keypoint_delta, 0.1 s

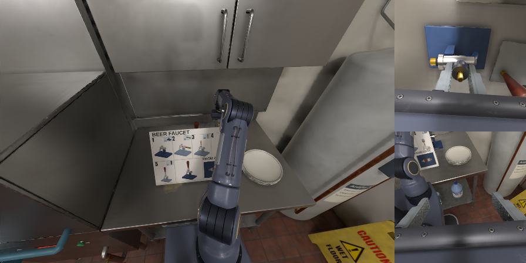R 326 282 -223, 8 56 82, 100 0 -10, 110. L 145 568 687, 0 100 0, -100 0 -6, 26. Base. Head 84 42. Camera 706, 0 67 74, 100 0 0

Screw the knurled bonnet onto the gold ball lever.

L500502501528499510474499488 B500500500
